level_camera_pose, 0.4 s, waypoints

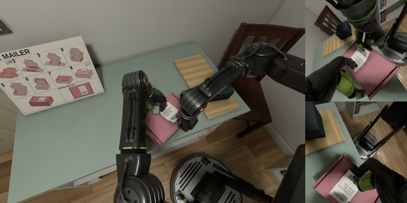R 118 570 248, -41 79 46, 64 60 -48, 0, tips 13 44 122, 17 54 124, 2 52 123, -11 43 56, -22 42 51. L 4 551 262, -21 96 -17, -83 -26 -49, 73, tips 15 -3 125, 24 -91 126, 7 -91 125, -10 -40 66, -22 -39 60. Base. Camera 1471, 0 87 49, 100 0 0
R529642312459579546564560452000t500500500i500500500m500500500r500500500l500500500 L501638315479596483417474451073t500500500i500500500m500500500r500500500l500500500 B500500500

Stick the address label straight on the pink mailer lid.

Rt503522489i503484492m502489494 L506645322478596483413473458073i500501500
